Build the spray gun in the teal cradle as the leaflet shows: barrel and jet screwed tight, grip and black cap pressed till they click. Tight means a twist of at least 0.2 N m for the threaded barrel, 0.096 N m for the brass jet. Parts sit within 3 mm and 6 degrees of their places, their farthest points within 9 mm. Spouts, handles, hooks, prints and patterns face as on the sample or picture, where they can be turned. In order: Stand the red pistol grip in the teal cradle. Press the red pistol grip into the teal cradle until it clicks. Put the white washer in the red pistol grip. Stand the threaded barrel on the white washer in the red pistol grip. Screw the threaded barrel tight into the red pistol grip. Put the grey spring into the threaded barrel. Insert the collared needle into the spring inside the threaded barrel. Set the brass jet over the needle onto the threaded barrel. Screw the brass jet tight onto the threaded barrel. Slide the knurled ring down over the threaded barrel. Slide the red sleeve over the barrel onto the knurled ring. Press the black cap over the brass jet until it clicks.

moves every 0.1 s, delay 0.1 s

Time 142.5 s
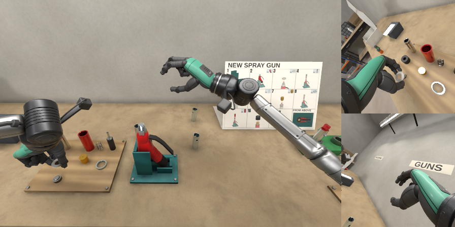C537 R501546364425550543456413525045t515517624i523577625m506577625r490540566l478539559e594568273 L426585319500600500592500461027t515474624i524432625m506432625r490459561l478460555e383523258 E500522

L543467508500504499500e523479529
L543469507500504500500e525479527
L544468508500504500500e530470525
L544467508500503499500e534461520
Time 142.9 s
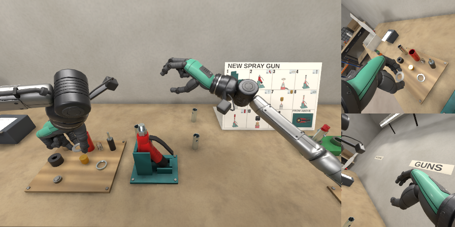C537 R501547364425550543456413525045t515517624i523577625m506577625r490540566l478539559e594568273 L444572322500600500590500456027t515474624i524432625m506432625r490459561l478460555e393513269 E500522

L544467507500503499500e537458515
L543467507500503500500e537463512
L543468507500504500500e539467509
L545472508500504499500e539474509
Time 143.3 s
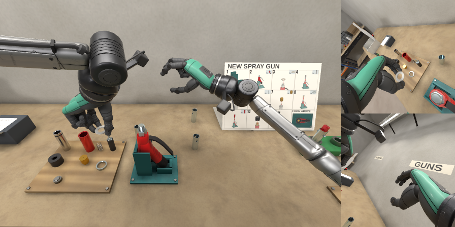C537 R501547364425550543457413525045t515517624i523577625m506577625r490540566l478539559e594568273 L462558325500600500588500452027t515474624i524432625m506432625r490459561l478460555e409497275 E500522

L546477508e540482511
L544490507500502499500e541485510
L537504505500502500500e536490508
L523513504
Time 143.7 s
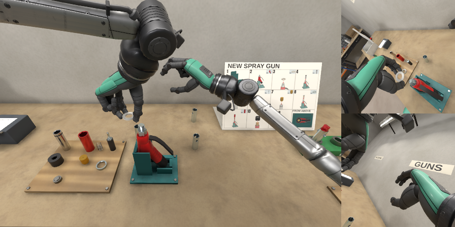C537 R501547364425550543457413525045t515517624i523577625m506577625r490540566l478539559e594568273 L480554327500600499586500449027t515474624i524432625m506432625r490459561l478460555e426491278 E500522

L510516502
L502512501
hold
hold
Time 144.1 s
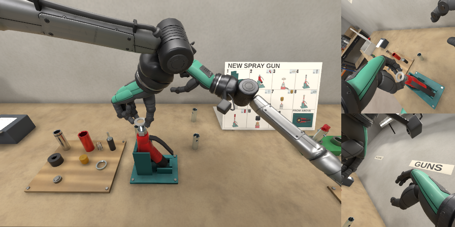C537 R501547364425550543456413525045t515517624i523577625m506577625r490540566l478539559e594568273 L483558328500600500586500449027t515474624i524432625m506432625r490459561l478460555e429492280 E500522

hold
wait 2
L501501499501500501500
L501503499
L501506499500500501500
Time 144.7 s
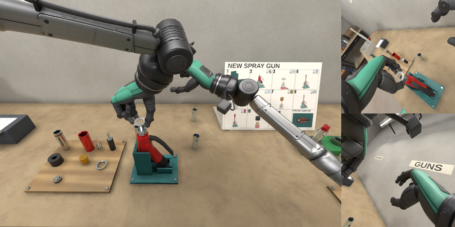C537 R502547364425550543457413525045t515517624i523577625m506577625r490540566l478539559e594568273 L483559328499600500586501449027t515474624i524432625m506432625r490459561l478460555e429492280 E500522

L500507500
L500507500
L500507500
hold
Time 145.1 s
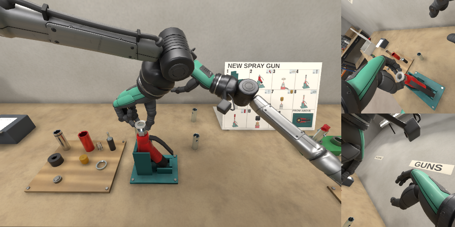C537 R501547364425550543457413525045t515517624i523577625m506577625r490540566l478539559e594568273 L483562328499600500586501449027t515474624i524432625m506432625r490459561l478460555e430493281 E500522

hold
hold
L500504500500500501500
L500507500499500502500t500497500m500501500
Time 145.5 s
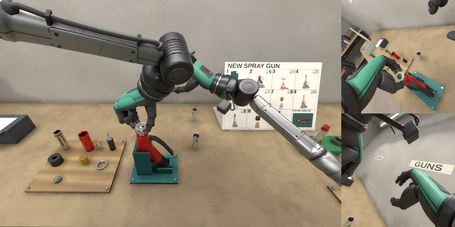C537 R501546364425550543457413525045t515517624i523577625m506577625r490540566l478539559e594568273 L483563328498600500586501449027t515474624i524432625m506432625r490459561l478460555e430494282 E500522

L500506500t500499500i500501500
Lt500501500i500499500m500499500
Lt500501500i500498500m500499500
Lt500502500i500497500m500498500
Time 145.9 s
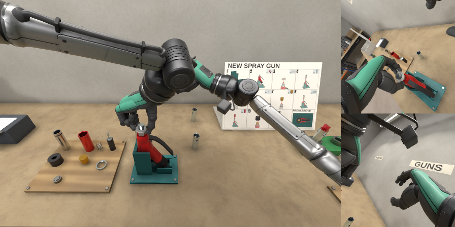C537 R501546364425550543457413525045t515517624i523577625m506577625r490540566l478539559e594568273 L483564328497600499586502449030t515476624i524431625m506431625r490459561l478460555e431494282 E500522

Lt500503500i500497500m500497500
Lt500506500i500495500m500495500r500500501l500500501
Lm500495500r500500502l500500502
hold
